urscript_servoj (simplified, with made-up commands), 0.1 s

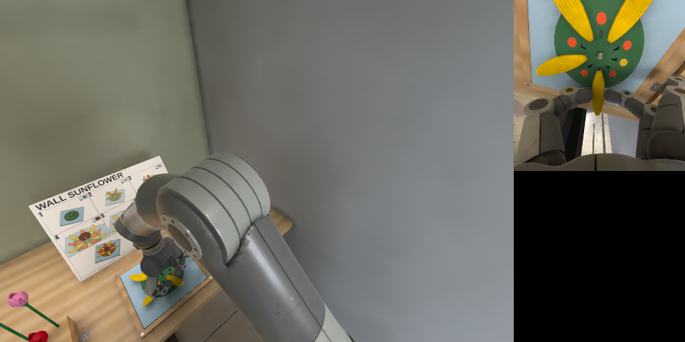R joints -50 29 -3 105 -17 59 68, 408 371 49, -3 -9 -100, 82 -58 3, 16, tips 0 -22 158, 30 117 164, 0 17 160, -30 118 162. Torso joints 687. Base. Camera 26 146 751, 80 -10 -60, -13 -99 0
servoj([-0.8767, 0.5136, -0.0493, 1.8316, -0.2968, 1.0375, 1.1814])
rq_move(228)
set_thumb([0.000, -0.022, 0.158])
set_index([0.030, 0.117, 0.164])
set_middle([0.000, 0.017, 0.160])
set_ring([-0.030, 0.118, 0.162])
set_torso([0.687])
set_base([0.000, 0.000, 0.0000])

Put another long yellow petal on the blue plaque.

servoj([-0.8678, 0.4922, -0.0455, 1.8696, -0.2646, 0.9635, 1.2010])
rq_move(234)
set_thumb([0.000, -0.021, 0.158])
set_index([0.030, 0.122, 0.159])
set_middle([0.000, 0.015, 0.159])
set_ring([-0.030, 0.119, 0.161])
set_base([0.000, 0.000, 0.0002])
